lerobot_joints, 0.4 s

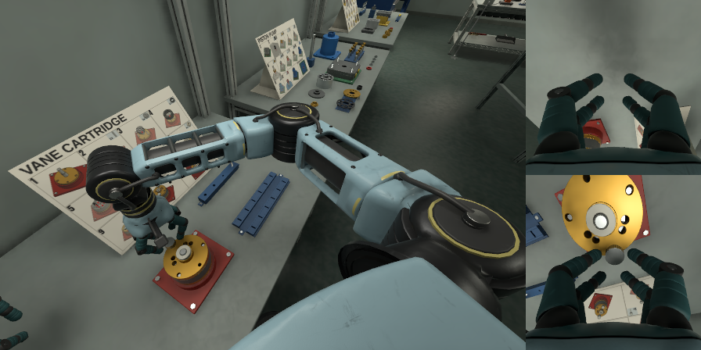R joints 82 14 -86 97 -98 93 167, 412 21 116, -1 0 -100, -8 100 0, 33, tips 18 -23 131, 19 27 131, -19 19 131, -19 -19 131. L joints 90 79 -93 123 -92 87 55, 392 310 125, 0 0 -100, 98 20 0, 27, tips 19 22 131, 19 -22 131, -19 -22 131, -19 22 131. Torso joints 678. Base. Camera 117 -43 574, 53 -38 -76, -58 -81 0
{"right_j1.pos": 81.7, "right_j2.pos": 14.4, "right_j3.pos": -86.3, "right_j4.pos": 96.7, "right_j5.pos": -97.6, "right_j6.pos": 92.6, "right_j7.pos": 167.2, "right_grip.pos": 30, "right_thumb_x.pos": 18.0, "right_thumb_y.pos": -22.9, "right_thumb_z.pos": 131.1, "right_index_x.pos": 18.6, "right_index_y.pos": 26.5, "right_index_z.pos": 130.9, "right_middle_x.pos": -18.6, "right_middle_y.pos": 18.5, "right_middle_z.pos": 130.6, "right_ring_x.pos": -18.6, "right_ring_y.pos": -18.8, "right_ring_z.pos": 130.8, "left_j1.pos": 89.8, "left_j2.pos": 78.8, "left_j3.pos": -93.5, "left_j4.pos": 122.8, "left_j5.pos": -92.1, "left_j6.pos": 86.9, "left_j7.pos": 55.4, "left_grip.pos": 24, "left_thumb_x.pos": 18.6, "left_thumb_y.pos": 21.6, "left_thumb_z.pos": 131.4, "left_index_x.pos": 18.6, "left_index_y.pos": -21.8, "left_index_z.pos": 130.9, "left_middle_x.pos": -18.6, "left_middle_y.pos": -21.6, "left_middle_z.pos": 131.4, "left_ring_x.pos": -18.6, "left_ring_y.pos": 22.0, "left_ring_z.pos": 131.2, "t1.pos": 677.9, "forward.pos": 0.0, "left.pos": 0.0, "turn_left.pos": 0.0}

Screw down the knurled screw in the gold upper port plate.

{"right_j1.pos": 81.9, "right_j2.pos": 13.2, "right_j3.pos": -86.2, "right_j4.pos": 92.3, "right_j5.pos": -97.6, "right_j6.pos": 92.3, "right_j7.pos": 164.1, "right_grip.pos": 25, "right_thumb_x.pos": 19.0, "right_thumb_y.pos": -21.9, "right_thumb_z.pos": 131.1, "right_index_x.pos": 18.6, "right_index_y.pos": 22.2, "right_index_z.pos": 130.9, "right_middle_x.pos": -18.6, "right_middle_y.pos": 22.0, "right_middle_z.pos": 130.9, "right_ring_x.pos": -18.6, "right_ring_y.pos": -21.2, "right_ring_z.pos": 131.1, "left_j1.pos": 89.8, "left_j2.pos": 78.8, "left_j3.pos": -93.5, "left_j4.pos": 122.8, "left_j5.pos": -92.1, "left_j6.pos": 86.9, "left_j7.pos": 55.4, "left_grip.pos": 24, "left_thumb_x.pos": 18.6, "left_thumb_y.pos": 21.7, "left_thumb_z.pos": 131.4, "left_index_x.pos": 18.6, "left_index_y.pos": -22.0, "left_index_z.pos": 131.3, "left_middle_x.pos": -18.6, "left_middle_y.pos": -21.5, "left_middle_z.pos": 131.4, "left_ring_x.pos": -18.6, "left_ring_y.pos": 22.1, "left_ring_z.pos": 131.2, "t1.pos": 677.9, "forward.pos": 0.0, "left.pos": 0.0, "turn_left.pos": 0.0}
